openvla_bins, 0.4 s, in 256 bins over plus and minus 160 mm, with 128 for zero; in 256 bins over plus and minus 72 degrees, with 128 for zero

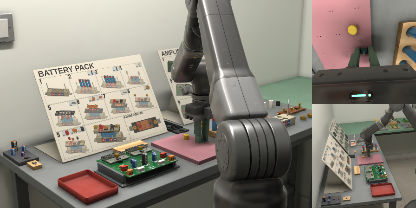R 149 112 1509, 1 96 27, 77 -18 61, 21. Base. Camera 529, -1 -96 -27

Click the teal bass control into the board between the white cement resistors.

128 127 128 128 128 128 0 128 128 128
